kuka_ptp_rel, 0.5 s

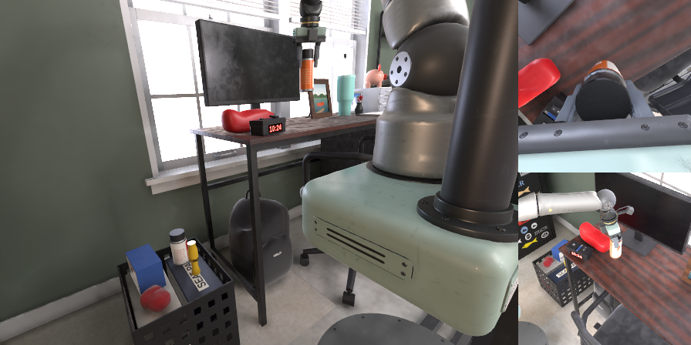R joints 30 26 3 72 -2 72 1, 571 -284 994, 15 -8 -99, -47 -88 0, 51. Torso joints 356. Base. Camera -128 449 872, 79 -54 -29, -58 -81 -6

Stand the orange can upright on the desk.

PTP_REL {A1 4.71, A2 10.26, A3 -2.67, A4 -9.30, A5 1.20, A6 -1.04, A7 -1.12}
GRIP(40.7)
